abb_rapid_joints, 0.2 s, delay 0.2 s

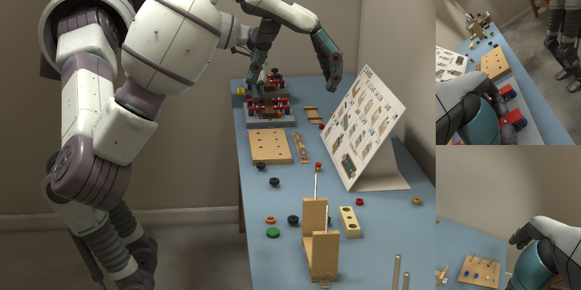R joints 33 70 34 117 69 -112 24, 470 -601 1352, 1 1 -100, 96 -26 1, 119, tips 21 -14 152, 30 130 154, 6 130 155. L joints 24 74 -24 84 114 -76 -97, 493 585 850, -1 0 -100, -5 100 0, 8, tips 25 -38 133, 27 -76 134, 9 -56 79. Torso joints 528. Base. Camera 331 -1613 1696, 0 91 -42, 100 -2 -3
T_ROB_R: MoveAbsJ [32.6,70.0,34.4,116.6,69.3,-112.2,24.4], vmax, fine, tool0;
T_ROB_R: g_MoveTo 119.0;
T_ROB_R: Set_thumb [21.3,-13.6,151.9];
T_ROB_R: Set_index [29.9,129.6,153.6];
T_ROB_R: Set_middle [5.8,130.3,154.5];
T_ROB_L: MoveAbsJ [24.3,74.4,-24.3,83.7,114.1,-75.8,-97.0], vmax, fine, tool0;
T_ROB_L: g_MoveTo 7.6;
T_ROB_L: Set_thumb [24.7,-37.8,133.0];
T_ROB_L: Set_index [26.6,-75.7,134.4];
T_ROB_L: Set_middle [8.9,-55.8,78.8];
Set_torso [528.4];
Set_base [0.0,0.0,0.0];

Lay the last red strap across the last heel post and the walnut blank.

T_ROB_R: Set_thumb [21.2,-13.5,151.9];
T_ROB_R: Set_index [30.0,129.5,153.6];
T_ROB_R: Set_middle [5.7,130.2,154.5];
T_ROB_L: MoveAbsJ [24.3,74.2,-24.4,83.5,113.9,-75.7,-97.1], vmax, fine, tool0;
T_ROB_L: g_MoveTo 8.9;
T_ROB_L: Set_thumb [24.7,-36.7,133.0];
T_ROB_L: Set_index [26.7,-76.7,134.3];
T_ROB_L: Set_middle [8.9,-55.4,78.8];
Set_base [-0.1,0.1,0.0];
